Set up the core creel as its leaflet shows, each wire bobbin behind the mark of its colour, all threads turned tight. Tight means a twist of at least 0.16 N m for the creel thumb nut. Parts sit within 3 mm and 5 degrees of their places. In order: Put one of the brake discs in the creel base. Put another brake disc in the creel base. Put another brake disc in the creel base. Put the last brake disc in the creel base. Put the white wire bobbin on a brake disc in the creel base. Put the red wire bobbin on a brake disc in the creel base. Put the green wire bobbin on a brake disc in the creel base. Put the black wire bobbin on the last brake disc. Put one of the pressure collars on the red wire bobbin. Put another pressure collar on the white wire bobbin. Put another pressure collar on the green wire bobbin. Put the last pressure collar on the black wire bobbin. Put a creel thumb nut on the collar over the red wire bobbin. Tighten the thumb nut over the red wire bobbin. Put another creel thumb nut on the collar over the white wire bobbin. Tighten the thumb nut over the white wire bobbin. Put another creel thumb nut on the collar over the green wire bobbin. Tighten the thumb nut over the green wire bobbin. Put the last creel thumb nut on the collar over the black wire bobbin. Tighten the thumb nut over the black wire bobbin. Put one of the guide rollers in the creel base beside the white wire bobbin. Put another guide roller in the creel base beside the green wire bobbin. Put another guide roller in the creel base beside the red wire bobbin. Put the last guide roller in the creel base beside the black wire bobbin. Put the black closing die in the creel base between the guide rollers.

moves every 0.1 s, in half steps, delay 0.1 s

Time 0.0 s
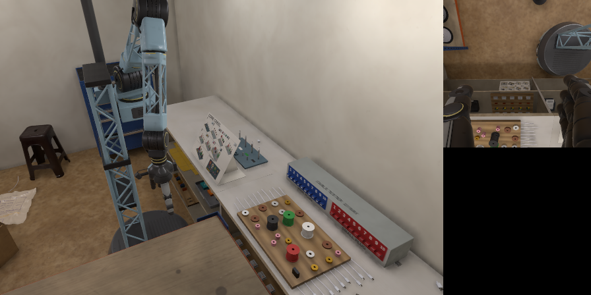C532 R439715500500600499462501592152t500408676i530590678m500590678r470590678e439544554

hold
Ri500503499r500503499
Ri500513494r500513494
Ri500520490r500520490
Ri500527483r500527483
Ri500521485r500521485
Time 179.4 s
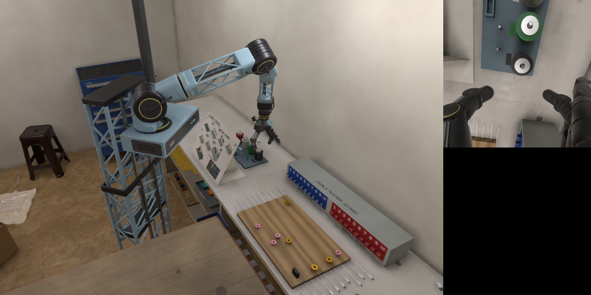C532 R562750656500600500585500553121t500430679i530602674m500574679r470601675e542596581

Rt500478498m500511500
Rt500489497i500494501m500506499r500497500
Rt500496499
Rt500500499i500496501m500500499r500497500
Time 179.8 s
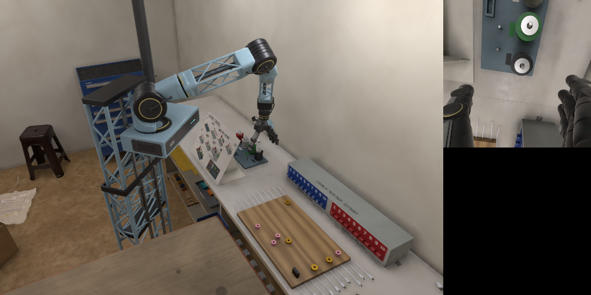C532 R562750656500600500585500553152t500408676i530591677m500589678r470591678e542596581

R502498491t500504500i500495501m500495500r500495501
R503496481t500508500i500492501m500491500r500492501
R509494463500498500500t500509500i500490500m500490500r500490500
R514492448t500510500i500490500m500490500r500489500
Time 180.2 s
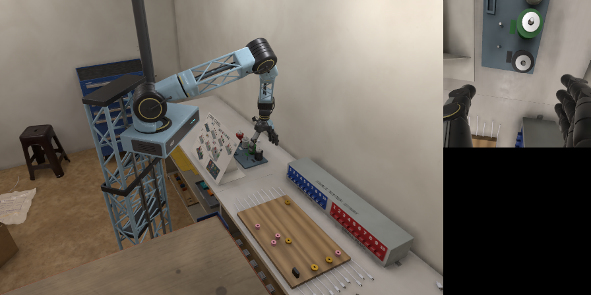C532 R562750652500600500585500553141t500416676i530582679m500579678r470582679e543594578

R521488428500498500500t500509499i500490499m500490499r500490499e508484443
R524486412500496500500t500507500i500490500m500490500r500490500e507478429
R529484398500492500500t500506500i500489500m500490500r500490500e505476416
R532484389500486500500t500507500i500489500m500489500r500490500e503478409
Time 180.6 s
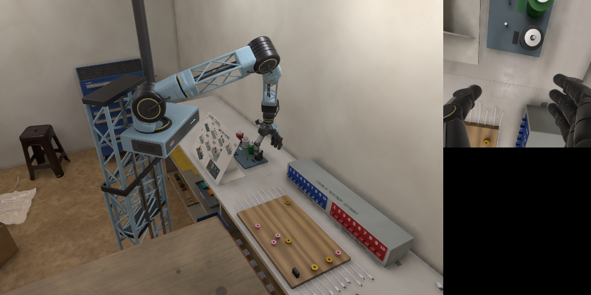C532 R568747635500600500583500556119t500425677i530569678m500567678r470569678e544589564

R534486386500478500500t500508500i500489500m500489500r500489500e503484403
R536486387500472500500t500508499i500489500m500489500r500489500e500486401
R534488389499468501500t500509499i500489500m500489500r500489500e498494400
R536490387499464501500t500509500i500489500m500489500r500489500
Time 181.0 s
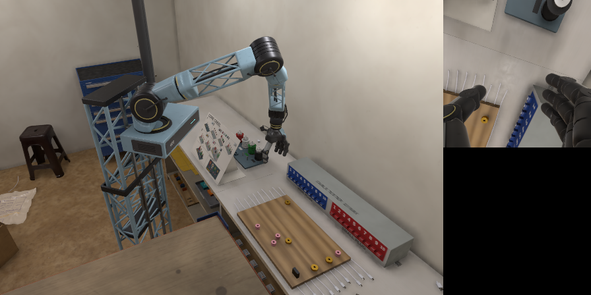C532 R575744611501600500570500571096t500434676i530555678m500553678r470555678e544586544

R537492389500462500500t500510500i500489500m500488500r500488500
R539494390500462500500t500510500i500488500m500488500r500488500
R540494391500462500500t500510500i500488500m500488500r500488500e487514403
R542498390500462500500t500510500i500488500m500489500r500489500e484520400
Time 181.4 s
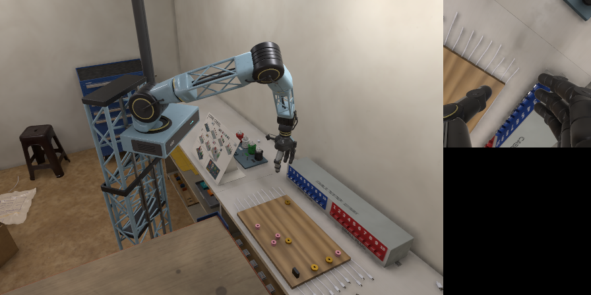C532 R583743588500600500548500588071t500445676i530541678m500539678r470541678e542587523

R543500388500462500500t500510500i500494500m500495500r500494500
R542500390500464500500t500511500i500495500m500495500r500495500
R539502390500464500500t500512500i500496500r500495500
R536504387500462500500t500512500e474524415
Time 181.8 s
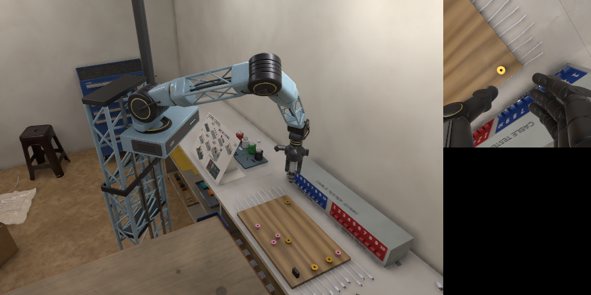C532 R592743565500600500522500598052t500457676i530533678m500532678r470533678e537591504

R534504386500462500500t500503499i500497499m500498499e472528417
R530506385500462500500t500511497i500493498m500494498r500493498e470526422
R530506388500462497500t500503500i500499500m500501500r500500499e469526427
R529508386500462497500t500503500i500500501m500500501r500499500
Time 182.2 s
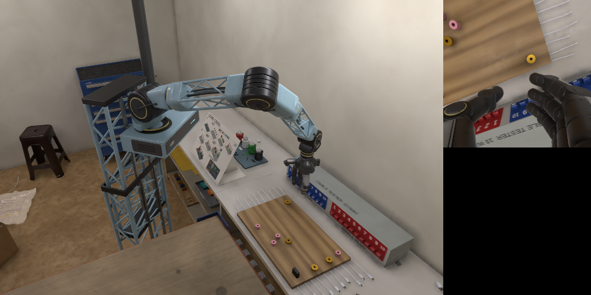C532 R599744540500600500494500600038t500466675i530528677m500528677r470528677e531597487

R526508387500462500500t500509499i500497500m500497500r500497500
R524508385500462500500t500501500i500502500m500501500r500502500
R524508385499462499500r500503500e465534440
R523510384499462499500t500497501
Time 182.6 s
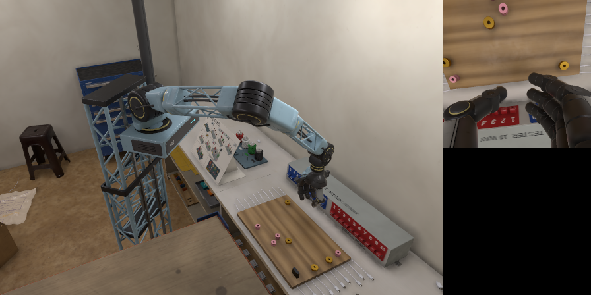C532 R604745516500600500467500594037t500469675i530530678m500529678r470530677e524604474

R521510385501462499500t500498501
R521510385501462499500
R520516384499466499500e471544458
R520522384499472499500
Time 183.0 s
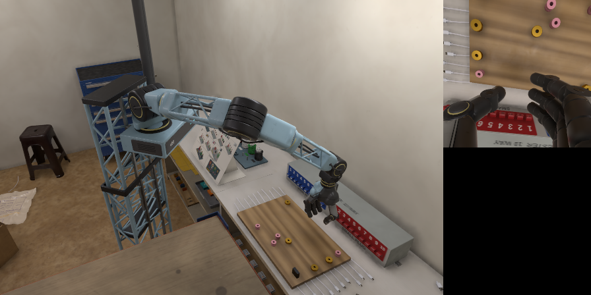C532 R608748492499600501443499582040t500467676i530531678m500530678r470531678e518613464

R520536393499480499500
R519546400499486499500
R515562420499492499500
R509572441499496499500e501570496
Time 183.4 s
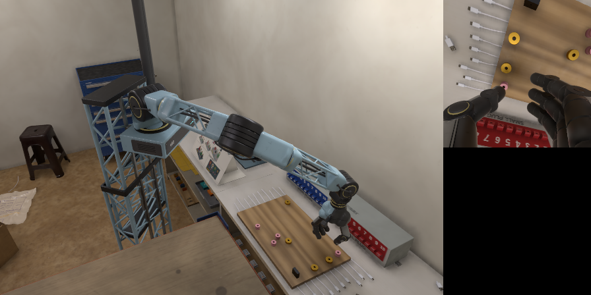C532 R612757471499600501433499575040t500467676i530531678m500530678r470531678e516626460

R505570467e503566503
R503562484
R503544497
R501530501
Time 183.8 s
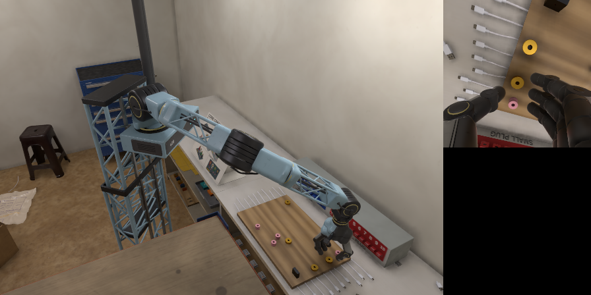C532 R613770466499600501433499574040t500467676i530531678m500530678r470531678e517638461

R501512501
hold
hold
hold
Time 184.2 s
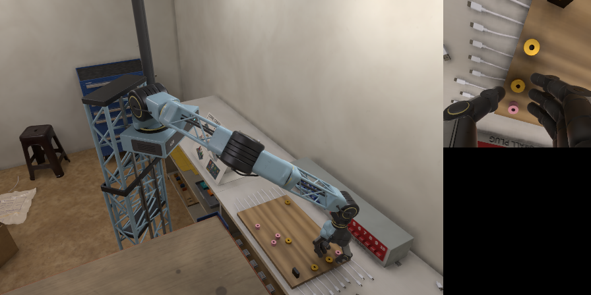C532 R613772466500600500433500574040t500467676i530531678m500530678r470531678e517639462

hold
R499500501
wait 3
R499506501
R499514501
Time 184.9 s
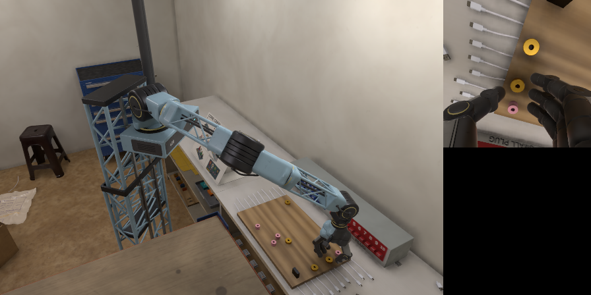C532 R613772466500600500433500574040t500467676i530531678m500530678r470531678e517639462

R497524500
R497528500
R497524500
R500514500
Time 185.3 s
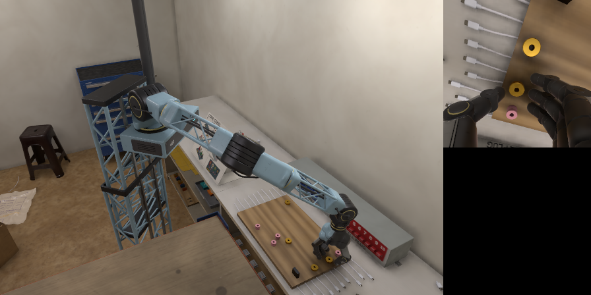C532 R612777466500600500433500574040t500467676i530531678m500530678r470531678e518642463

R500506500
hold
Rt500502500i500499500m500499500r500499500
Rt500505500i500495500m500496500r500496500
Rt500509500i500492500m500492500r500493500
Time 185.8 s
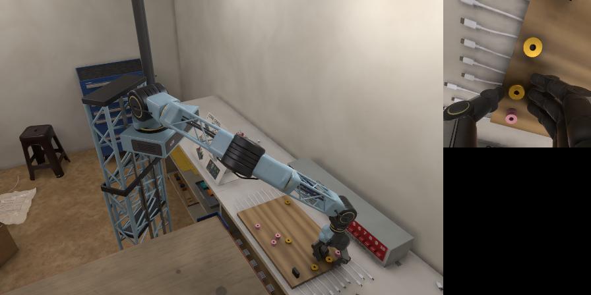C532 R612778466500600500433500574039t500468676i530531678m500530678r470531678e518643463

Rt500505500i500490500m500490500r500490500
Rt500502499i500502500m500502500r500502500
Rt500504498i500503500m500503500r500503500
Rt500506497i500503499m500503499r500503499
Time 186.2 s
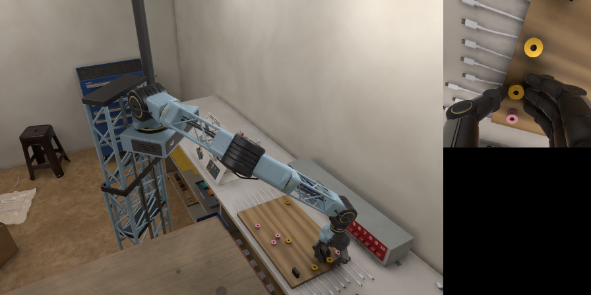C532 R613778466500600500433500574031t500470676i530525678m500525678r470525678e518643463

Rt500506498r500501500
R499500501
Rr500500501
Rr500499500
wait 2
R500500500 B500500500
hold
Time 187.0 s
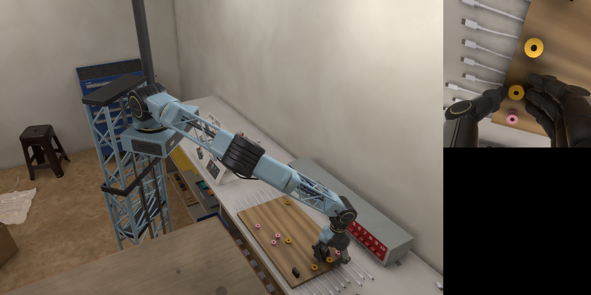C532 R613778466500600500433500574031t500471676i530526677m500526677r470527677e518643463

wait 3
R499498501
R499496501
hold
Rt500505499i500499500m500499500r500499500
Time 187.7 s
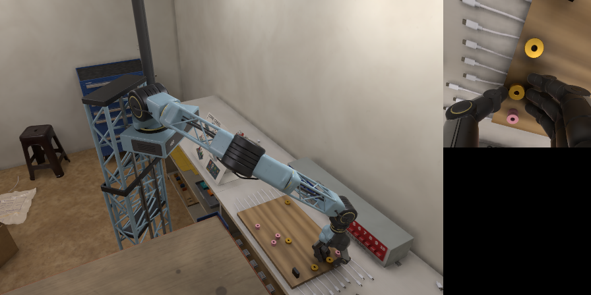C532 R613778466500600500433500574028t500474675i530526677m500526677r470527677e518643463

Rm500498500
Rt500501500i500499501m500499501
Rt500499501i500500501
hold
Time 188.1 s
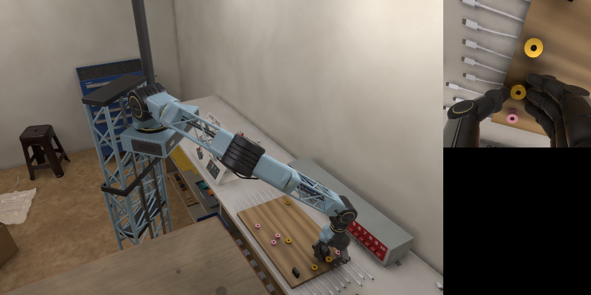C532 R613778466500600500433500574027t500475675i530525678m500526678r470526677e518643463

Rt500501500i500499500m500498500
hold
Rr500499500
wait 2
Rt500501500
R500502500t500501500m500499500
Rt500499500i500501500m500501500r500501500
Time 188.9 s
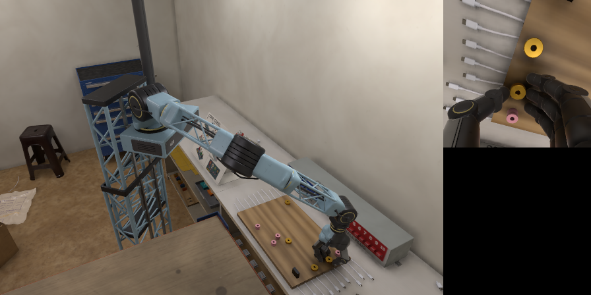C532 R613778466500600500433500574027t500475675i530525678m500526678r470525677e518643463

Rr500502500
Rt500498500i500502500m500502500
Rt500498500
Rt500501501i500498501m500497500r500499501
Rt500503501i500496501m500495500r500497501
Rt500504501i500495500m500495500r500496501
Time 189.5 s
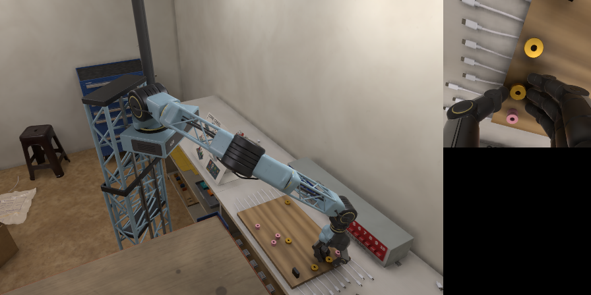C532 R613778466500600500433500574028t500474676i530525679m500525678r470526678e518643463

Rt500504500i500495500m500499500r500495500
Rt500502499i500498499m500498499r500499499
Rt500504498i500498499m500496499r500499499
Rt500507497i500498499m500494498r500499499
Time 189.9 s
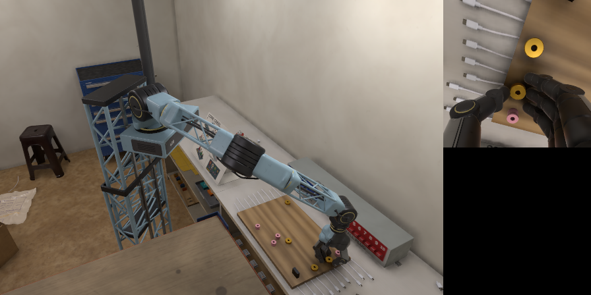C532 R613778466500600500433500574026t500476676i530520678m500525679r470522678e518643463

hold
Rr500498499
Ri500499500
Rt500505499r500499500
hold
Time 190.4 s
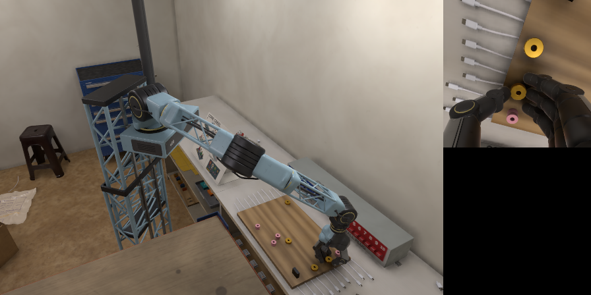C532 R613778466500600500433500574025t500477675i530519677m500525678r470520677e518643463

hold
R500492500
R500480500
R499456501m500492498r500499500
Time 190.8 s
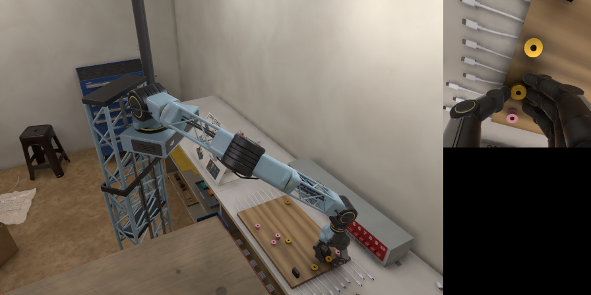C532 R613776466500600500433500574025t500477675i530519677m500526678r470520677e518641463

R498434506
R497408516e486426482
R491396532500498500500e485414484
R481398558501494501500e487408491
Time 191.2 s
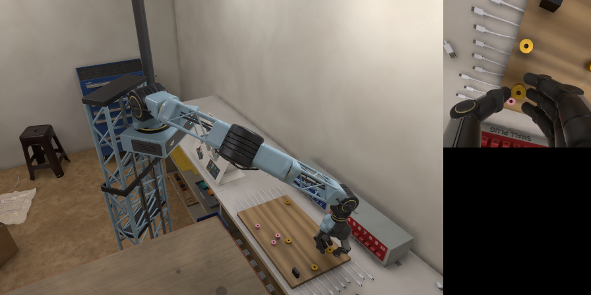C532 R612759469501600499433501574025t500477675i530519677m500525678r470520677e515626459

R474410584501490501500e490412499
R468434608501486501500e498426509
R463458620500484503500e510444519
R459480627500480503500e517460526
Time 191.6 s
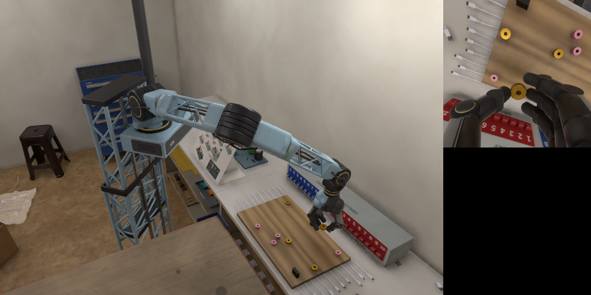C532 R605745490500600499426501568025t500477675i530519677m500525678r470520677e514610461

R460492630501476501500e522470530
R460498630501474501500e525478533
R460500630501472501500
R461500628501472501500
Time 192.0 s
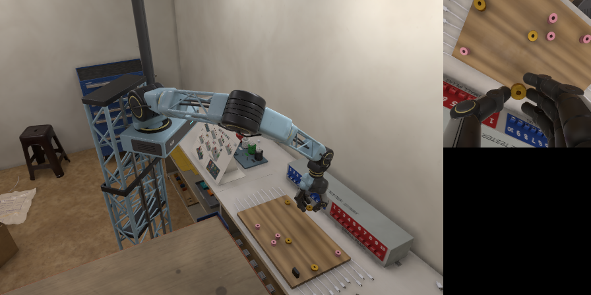C532 R597744517500600499415501553025t500477675i530519677m500525678r470520677e520604468

R460500627501472501500e534488546
R458498629501472501500e536492550
R458498629501472501500e537494554
R460498627501472501500e539498559
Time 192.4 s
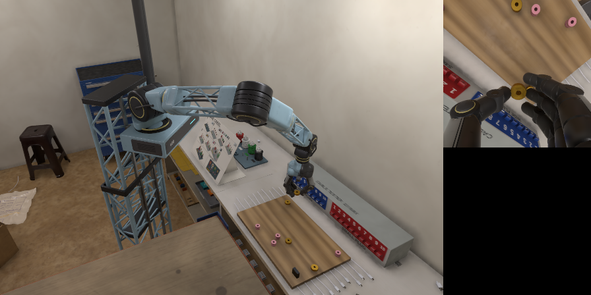C532 R588744544500600500406500535025t500477675i530519677m500525678r470520677e527601479

R460500627500470500500e539502561
R460498627500470500500e541504568
R460498630501472501500e541506574
R461498628501472501500e540506578
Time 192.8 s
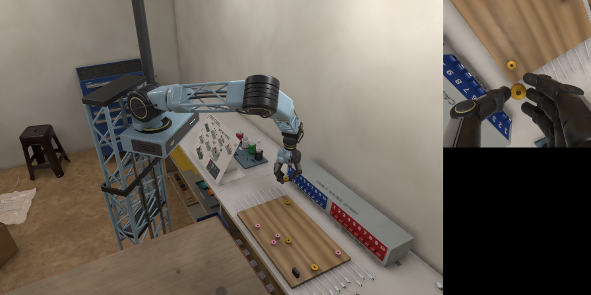C532 R580744571500600500401500514025t500477675i530519677m500525678r470520677e536601494

R460500627501472501500e537510578
R458500626501472499500e536512586
R460500627501472499500e534514586
R458498629501470501500e531514592
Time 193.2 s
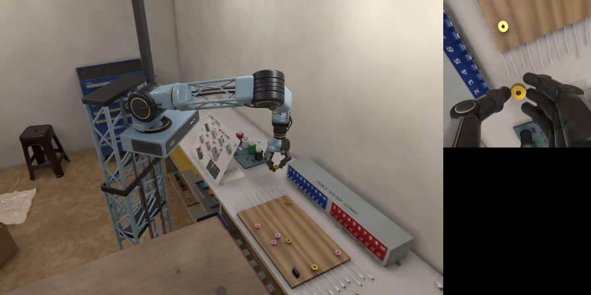C532 R571744598500600500400500494025t500477675i530519677m500525678r470520677e543604511

R460498627501470501500e528518595
R460498627500472500500e526522598
R460498627501472499500e522524599
R458500629501472499500e516520605
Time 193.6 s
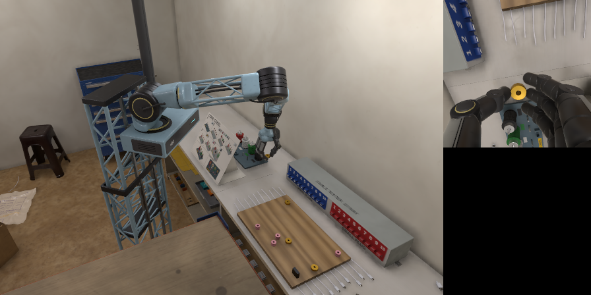C532 R562744625500600500404500473025t500477675i530519677m500525678r470520677e549608532

R461500626501472499500e512524604
R460498627501472501500e508526606
R460498627501472501500e502526609
R460500627501470499500e497526612
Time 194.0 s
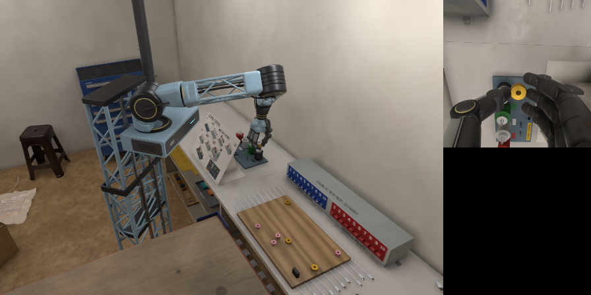C532 R554744652499600500412499453025t500477675i530519677m500525678r470520677e550613555

R460500627501472499500e492530608
R460498627501474499500e487528608
R460500627501476499500e480528613
R460500627501478499500e474530613
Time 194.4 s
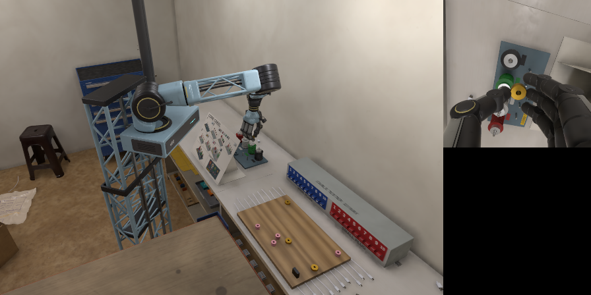C532 R546744679500600499422499437025t500477675i530519677m500525678r470520677e548619578

R460500627503482500500e470532610
R460500627503488500500e463532611
R459506624501490499500e456534610
R462512618501494499500e451538606
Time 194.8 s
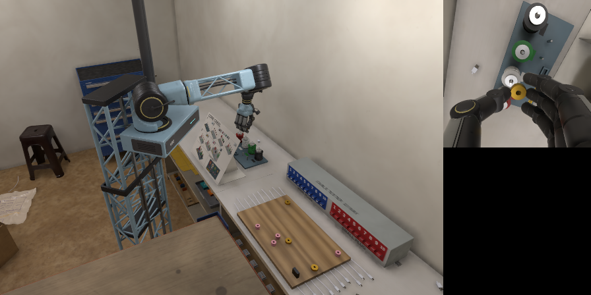C532 R537745706499600499430499429025t500477675i530519677m500525678r470520677e540626601

R467522604
R478532574
R487538545
R496536520
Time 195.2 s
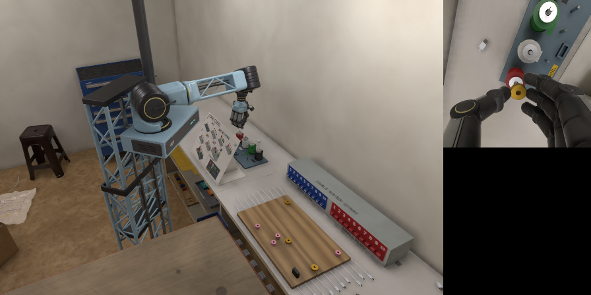C532 R532751723499600499430499428025t500477675i530519677m500525678r470520677e531634617

R499526504e496522504
R501512499
hold
hold
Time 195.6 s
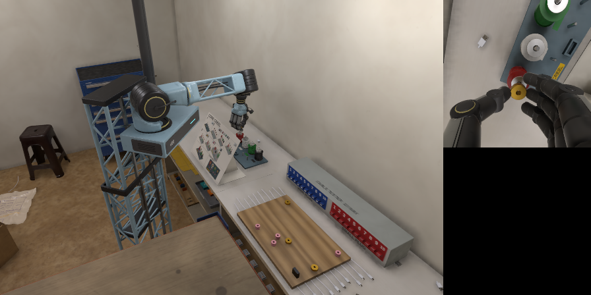C532 R532755723500600500430500429025t500477675i530519677m500525678r470520677e530637618

hold
R496504499t500506498i500498499m500491497r500499500
R493510499t500507498m500490497
R494516500500498500500t500508498i500498499
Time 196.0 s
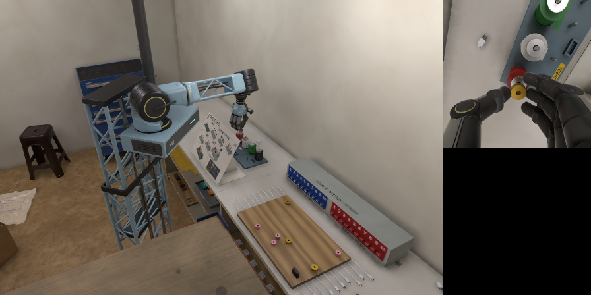C532 R531756723500600500430500428024t500477675i530517677m500525678r470519677e530638618

R497518500r500499500
R500516500i500499500
R500512500500506500500
R501508499500534500500
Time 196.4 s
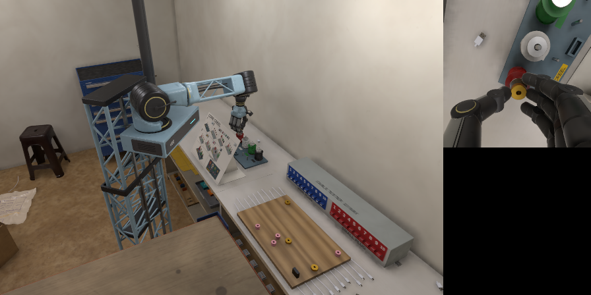C532 R531759724500600500430500429024t500478676i530516676m500525678r470518677e529640619

R501504499499566499500
R500500497499586499500e488462519
R500500497499592499500e474432541
R500502497499594501500
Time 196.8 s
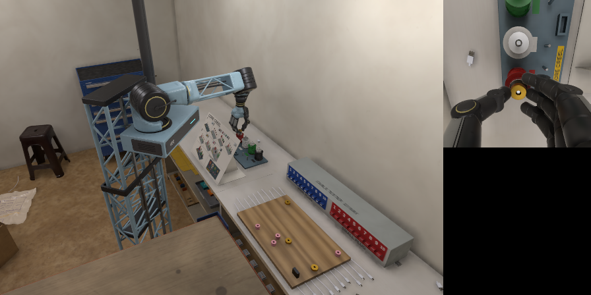C532 R531760723500600500403500477024t500478676i530516676m500525678r470518677e526632624

R501502496499596501500
R501502493499596501500
R501500496499594499500
R501500496499594499500e419406583
